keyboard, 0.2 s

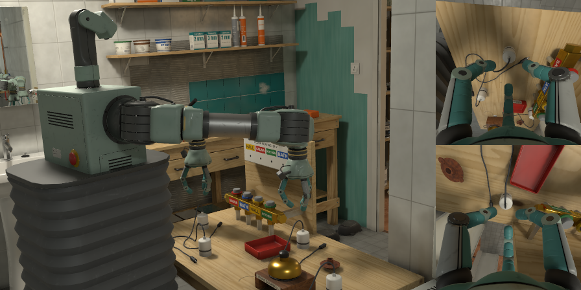R 224 518 1508, 0 100 0, -29 0 96, 35, tips 0 -31 145, 20 11 143, -20 11 143. L -94 517 1726, -1 100 0, 40 1 91, 53, tips 0 36 147, 29 -16 147, -29 -16 147. Base. Camera 662, -1 20 98, 100 6 0

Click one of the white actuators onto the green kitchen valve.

R> d5 f14 w1 e1 z19 index 3 1 0 middle -3 1 0 L> d1 f14 s1 q3 z2
